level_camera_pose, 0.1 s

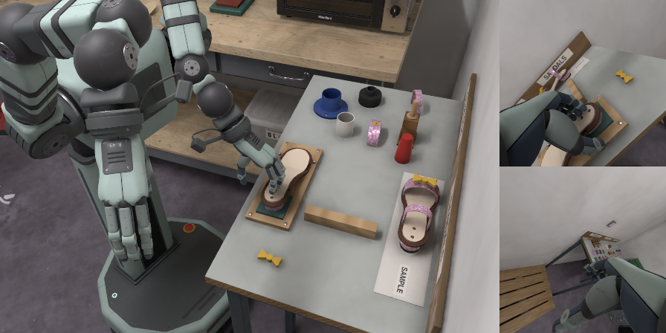R -160 464 376, -1 100 0, 11 0 -99, 81, tips 13 -10 103, 18 89 104, 3 90 105, -11 90 102. L -25 728 674, -5 99 -10, -92 -1 39, 52, tips 13 -7 104, 18 -72 106, 3 -72 105, -10 -72 102. Base. Camera 1721, -4 71 71, 100 6 0
R460616344499600500511500401081t500500500i500500500m500500500r500500500 L494682419495599490408499539052t500500500i500500500m500500500r500500500 B500500500

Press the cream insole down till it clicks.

L493684418495599491408499539052t500501500
